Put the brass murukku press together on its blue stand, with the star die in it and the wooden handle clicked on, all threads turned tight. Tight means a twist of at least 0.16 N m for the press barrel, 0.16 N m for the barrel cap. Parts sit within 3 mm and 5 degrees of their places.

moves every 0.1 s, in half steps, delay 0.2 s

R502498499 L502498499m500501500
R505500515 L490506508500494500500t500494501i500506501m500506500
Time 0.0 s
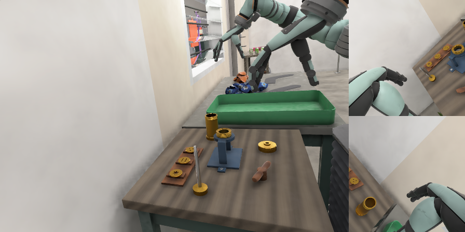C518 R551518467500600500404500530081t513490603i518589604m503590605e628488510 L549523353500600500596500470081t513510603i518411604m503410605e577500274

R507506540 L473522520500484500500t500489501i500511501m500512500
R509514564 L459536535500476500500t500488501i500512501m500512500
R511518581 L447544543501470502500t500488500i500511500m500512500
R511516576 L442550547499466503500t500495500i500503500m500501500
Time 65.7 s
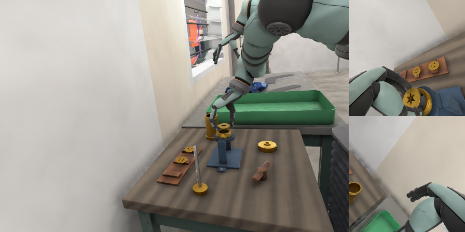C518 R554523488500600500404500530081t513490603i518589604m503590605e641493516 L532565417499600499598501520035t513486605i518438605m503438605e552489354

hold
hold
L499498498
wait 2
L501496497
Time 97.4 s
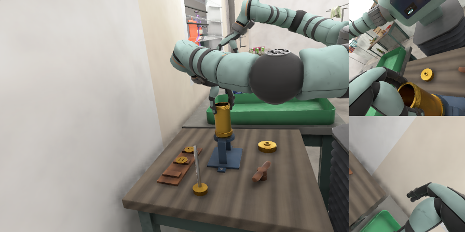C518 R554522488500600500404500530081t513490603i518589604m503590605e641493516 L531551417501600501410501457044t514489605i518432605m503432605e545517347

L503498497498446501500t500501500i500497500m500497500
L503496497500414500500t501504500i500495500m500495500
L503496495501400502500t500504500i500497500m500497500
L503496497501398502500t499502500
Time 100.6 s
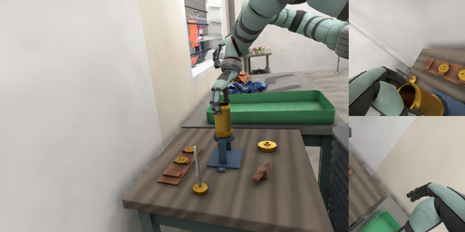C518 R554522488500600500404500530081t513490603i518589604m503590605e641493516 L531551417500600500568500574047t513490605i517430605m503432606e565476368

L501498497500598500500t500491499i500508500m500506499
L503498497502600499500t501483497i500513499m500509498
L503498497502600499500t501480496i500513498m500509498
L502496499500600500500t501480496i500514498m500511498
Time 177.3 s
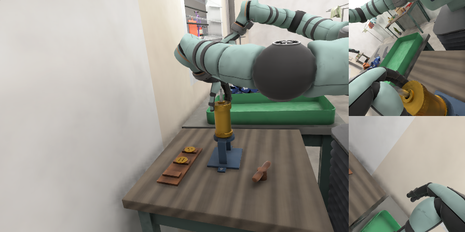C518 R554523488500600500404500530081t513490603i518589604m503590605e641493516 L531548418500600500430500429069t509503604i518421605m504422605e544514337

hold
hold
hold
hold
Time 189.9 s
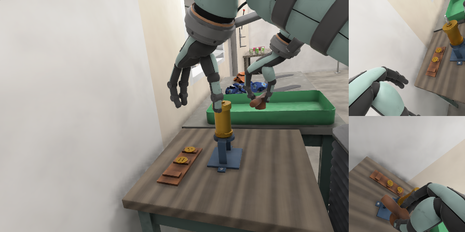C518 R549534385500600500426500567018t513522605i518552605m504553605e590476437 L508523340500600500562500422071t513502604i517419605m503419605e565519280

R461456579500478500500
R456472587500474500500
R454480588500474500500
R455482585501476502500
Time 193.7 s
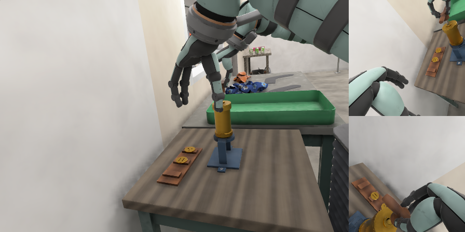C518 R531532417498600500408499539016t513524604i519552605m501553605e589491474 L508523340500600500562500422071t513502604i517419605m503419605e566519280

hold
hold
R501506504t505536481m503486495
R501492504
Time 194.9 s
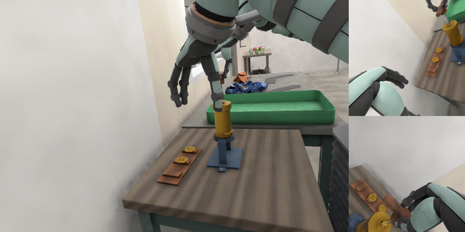C518 R531525417499600500408499539015t512524604i520551605m503554605e590487473 L508523340500600500562500422071t513502604i517419605m503419605e566519280

hold
R504506501
R504518501
R503522501
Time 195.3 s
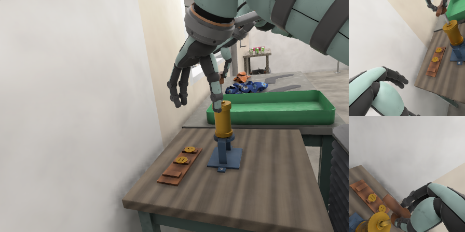C518 R531525417499600500408499539015t512524604i520551605m503554605e590487473 L508523340500600500562500422071t513502604i517419605m503419605e566519280

R503520501
R503516501
R504512501
R505506503
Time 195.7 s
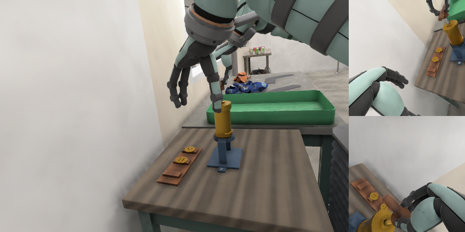C518 R531530417499600500408499539015t512524604i520551605m503554605e589489474 L508523340500600500562500422071t513502604i517419605m503419605e566519280

hold
R503498501499500498500t506537481m501485493
hold
hold
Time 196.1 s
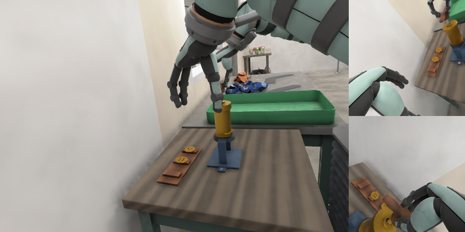C518 R531532417499600500408499539015t512524604i520551605m503554605e589490474 L508523340500600500562500422071t513502604i517419605m503419605e566519280

hold
hold
Rt505529488i497481492m502489496
Rt501510497i499493498m501496499
Rt500499500i500501500m500501500
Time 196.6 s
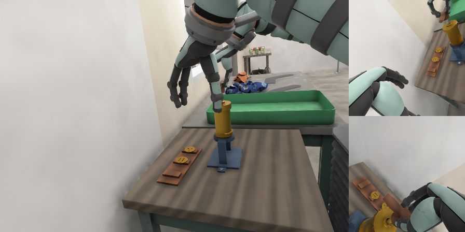C518 R531532417500600500408500539015t513524604i520551605m501553605e589490474 L508523340500600500562500422071t513502604i517419605m503419605e566519280

Ri500501500
Rt500499500i500502500m500502500
Rt500499500i500502500m500502500
Rt500496500i500507500m500506500
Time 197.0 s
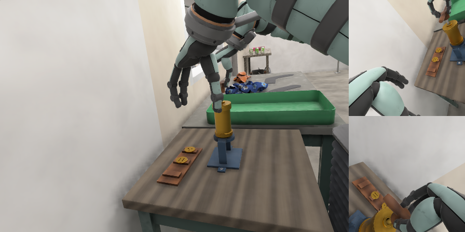C518 R531532417500600500408500539019t513521604i520552606m501554605e589490474 L508523340500600500562500422071t513502604i517419605m503419605e566519280

Rt500490500i500513499m501512500
Rt500489500i498514499m502512500
Rt500493500i498509500m502508500
hold
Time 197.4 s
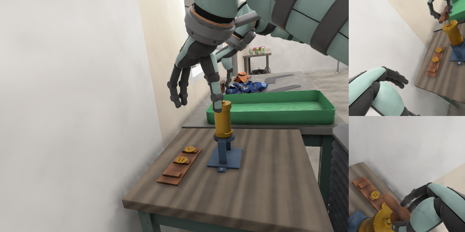C518 R531532417500600500408500539034t513516604i520561605m501563605e589490474 L508523340500600500562500422071t513502604i517419605m503419605e566519280

hold
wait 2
R503492503
R505474503e500500500
R512452504
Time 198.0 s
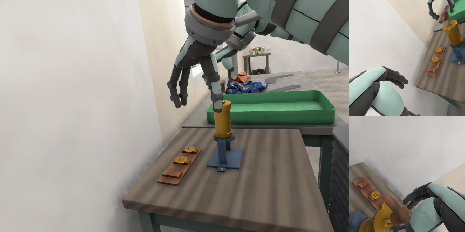C518 R531532417500600500408500539044t513511604i518568606m503568605e589490474 L508523340500600500562500422071t513502604i517419605m503419605e566519280

R533442516
R559440531
R577450541
R582464544500500500500
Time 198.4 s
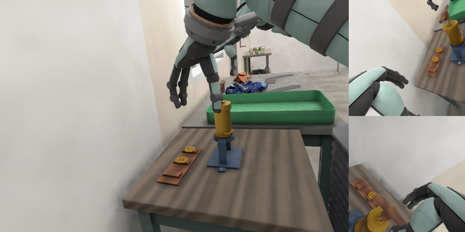C518 R536522419500600500408500539044t513511604i518568606m503568605e592486476 L508523340500600500562500422071t513502604i517419605m503419605e566519280

R570474538
R551480527
R528490514
hold
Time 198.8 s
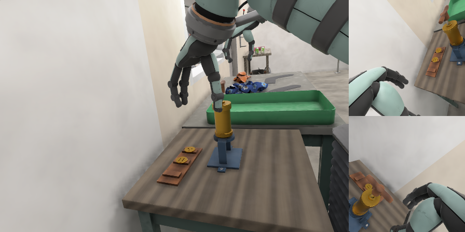C518 R551515427499600500408499539044t513511604i518568606m503568605e603478486 L508523340500600500562500422071t513502604i517419605m503419605e566519280

hold
hold
hold
hold
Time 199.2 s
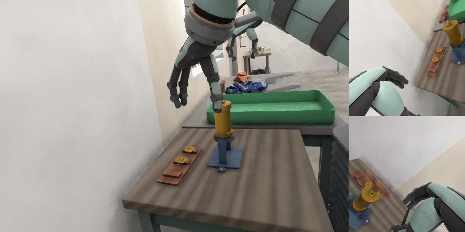C518 R553515428500600500408500539044t513511604i518568606m503568605e605477488 L508523340500600500562500422071t513502604i517419605m503419605e566519280

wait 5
R504496501
hold
hold
hold
hold
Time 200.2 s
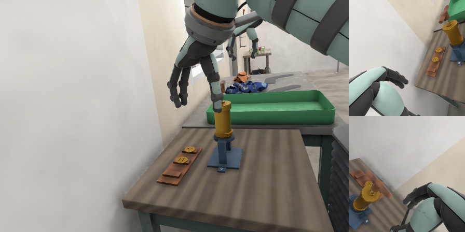C518 R553515428500600500408500539044t513511604i518568606m503568605e606477488 L508523340500600500562500422071t513502604i517419605m503419605e566519280

hold
hold
hold
hold
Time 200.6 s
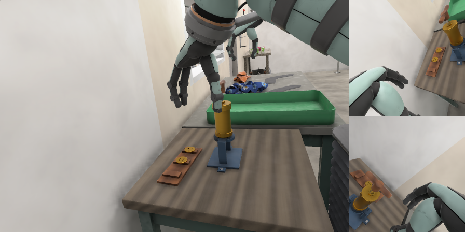C518 R553515428500600500408500539044t513511604i518568606m503568605e605477488 L508523340500600500562500422071t513502604i517419605m503419605e566519280

done
